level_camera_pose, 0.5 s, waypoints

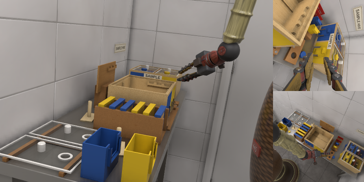R 241 197 1221, -43 52 73, -16 -85 51, 26. Base. Camera 349, 3 24 97, 99 -11 0
R560549555457552573484415551026 B500500500

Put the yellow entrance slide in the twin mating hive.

R547560564416524549482403517026
